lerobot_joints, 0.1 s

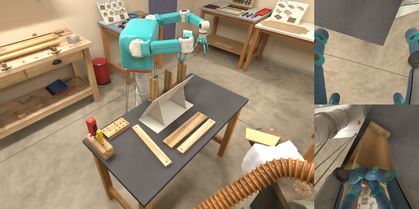R joints 98 19 -82 94 -76 88 -35, 339 13 236, -12 -14 -98, 62 -79 4, 3, tips 0 -8 123, 5 0 121, 0 8 123, -13 0 124. L joints 88 45 -74 89 96 -89 88, 496 149 273, 1 -1 -100, -90 -43 0, 126, tips 0 73 123, 73 0 123, 0 -73 123, -73 0 123. Torso joints 497. Base. Camera 315 -1504 1033, -9 76 -65, 99 12 1
{"right_j1.pos": 97.5, "right_j2.pos": 18.9, "right_j3.pos": -81.7, "right_j4.pos": 94.2, "right_j5.pos": -76.4, "right_j6.pos": 88.1, "right_j7.pos": -34.8, "right_grip.pos": 2, "right_thumb_x.pos": 0.0, "right_thumb_y.pos": -8.2, "right_thumb_z.pos": 123.0, "right_index_x.pos": 4.8, "right_index_y.pos": 0.0, "right_index_z.pos": 121.2, "right_middle_x.pos": 0.0, "right_middle_y.pos": 8.3, "right_middle_z.pos": 122.5, "right_ring_x.pos": -12.5, "right_ring_y.pos": 0.0, "right_ring_z.pos": 123.6, "left_j1.pos": 88.4, "left_j2.pos": 44.9, "left_j3.pos": -74.0, "left_j4.pos": 89.0, "left_j5.pos": 95.7, "left_j6.pos": -89.0, "left_j7.pos": 87.6, "left_grip.pos": 100, "left_thumb_x.pos": 0.0, "left_thumb_y.pos": 73.1, "left_thumb_z.pos": 123.2, "left_index_x.pos": 72.5, "left_index_y.pos": 0.0, "left_index_z.pos": 123.3, "left_middle_x.pos": 0.0, "left_middle_y.pos": -72.7, "left_middle_z.pos": 123.4, "left_ring_x.pos": -72.6, "left_ring_y.pos": 0.0, "left_ring_z.pos": 123.3, "t1.pos": 496.8, "forward.pos": 0.0, "left.pos": 0.0, "turn_left.pos": 0.0}

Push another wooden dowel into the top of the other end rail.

{"right_j1.pos": 97.5, "right_j2.pos": 19.2, "right_j3.pos": -81.8, "right_j4.pos": 94.7, "right_j5.pos": -76.4, "right_j6.pos": 88.1, "right_j7.pos": -34.6, "right_grip.pos": 6, "right_thumb_x.pos": 0.0, "right_thumb_y.pos": -10.2, "right_thumb_z.pos": 123.0, "right_index_x.pos": 7.8, "right_index_y.pos": 0.0, "right_index_z.pos": 121.2, "right_middle_x.pos": 0.0, "right_middle_y.pos": 11.3, "right_middle_z.pos": 122.5, "right_ring_x.pos": -14.5, "right_ring_y.pos": 0.0, "right_ring_z.pos": 123.6, "left_j1.pos": 88.4, "left_j2.pos": 44.9, "left_j3.pos": -74.0, "left_j4.pos": 89.0, "left_j5.pos": 95.7, "left_j6.pos": -89.0, "left_j7.pos": 87.6, "left_grip.pos": 100, "left_thumb_x.pos": 0.0, "left_thumb_y.pos": 72.8, "left_thumb_z.pos": 123.6, "left_index_x.pos": 72.7, "left_index_y.pos": 0.0, "left_index_z.pos": 123.5, "left_middle_x.pos": 0.0, "left_middle_y.pos": -72.7, "left_middle_z.pos": 123.4, "left_ring_x.pos": -72.5, "left_ring_y.pos": 0.0, "left_ring_z.pos": 123.6, "t1.pos": 496.7, "forward.pos": 0.0, "left.pos": 0.0, "turn_left.pos": 0.0}
